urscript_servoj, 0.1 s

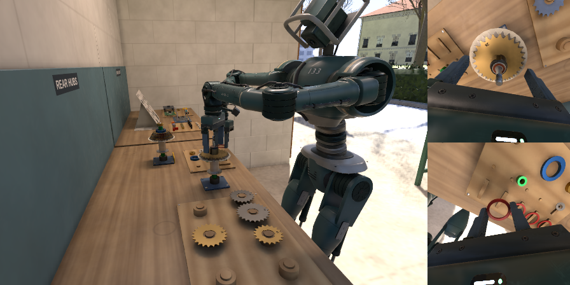R joints 91 56 -107 119 82 -75 19, 389 -225 87, 1 0 -100, 70 -71 0, 44. L joints 85 9 -86 81 84 -93 31, 473 -20 156, 1 1 -100, 66 75 1, 110. Torso joints 468. Base. Camera 682 866 453, -22 -93 -30, -97 24 -2
servoj([1.5923, 0.9789, -1.8707, 2.0690, 1.4382, -1.3114, 0.3265]) # right
rq_move(154) # right
servoj([1.4915, 0.1553, -1.4966, 1.4123, 1.4743, -1.6259, 0.5360]) # left
rq_move(0) # left
set_torso([0.468])
set_base([0.000, 0.000, 0.0000])

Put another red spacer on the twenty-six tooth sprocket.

servoj([1.6764, 0.8769, -1.8165, 2.0374, 1.5535, -1.3899, 0.3742]) # right
rq_move(177) # right
servoj([1.5696, 0.1700, -1.4706, 1.4286, 1.5464, -1.6770, 0.5408]) # left
set_torso([0.467])
set_base([0.000, 0.000, 0.0001])
